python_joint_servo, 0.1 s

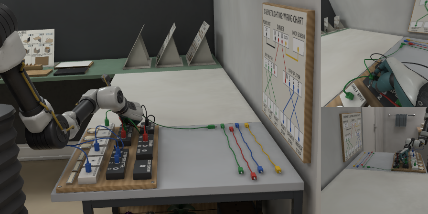R joints 20 6 80 0 -45 65, 629 -273 880, 51 45 -73, 66 -75 0, 0, tips 16 36 124, 16 57 126, 7 45 63, -10 43 56, -22 41 51. Torso joints 397. Base. Camera -942 -868 1363, 93 27 -25, 27 -96 -6
arm.servo_j([0.347, 0.109, 1.393, -0.003, -0.784, 1.126])
arm.gripper.move(0.000)
arm.move_thumb(0.016, 0.036, 0.124)
arm.move_index(0.016, 0.057, 0.126)
arm.move_middle(0.007, 0.045, 0.063)
arm.move_ring(-0.010, 0.043, 0.056)
arm.move_little(-0.022, 0.041, 0.051)
torso.move(0.397)
base.move(0.000, 0.000, 0.000)

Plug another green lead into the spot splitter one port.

arm.servo_j([0.344, 0.105, 1.373, -0.005, -0.768, 1.126])
arm.move_thumb(0.018, 0.061, 0.114)
arm.move_index(0.021, 0.032, 0.114)
